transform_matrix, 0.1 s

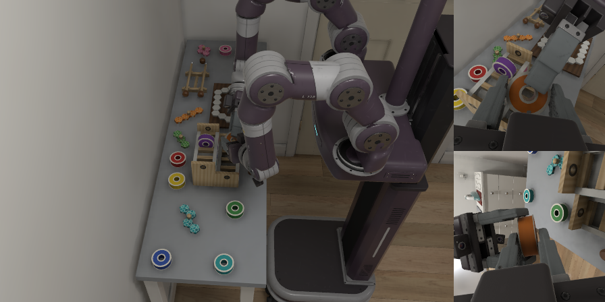R 379 20 198, 10 87 -49, 26 -50 -83, 26. L 379 45 199, 35 -81 -47, -93 -37 -6, 55. Base. Camera 350 891 1106, 4 -66 -75, -100 -6 0
right matrix: 0.960 0.261 0.104 0.379 0.041 -0.498 0.866 0.020 0.278 -0.827 -0.489 0.198; gripper: 0.026
left matrix: 0.128 -0.926 0.354 0.379 -0.454 -0.372 -0.810 0.045 0.882 -0.057 -0.468 0.199; gripper: 0.055
base: 0.000 0.000 0.000

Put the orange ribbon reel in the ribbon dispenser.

right matrix: 0.959 0.262 0.108 0.380 0.039 -0.497 0.867 0.024 0.281 -0.827 -0.487 0.196; gripper: 0.000
left matrix: 0.128 -0.926 0.354 0.378 -0.454 -0.372 -0.810 0.044 0.882 -0.057 -0.468 0.199; gripper: 0.045
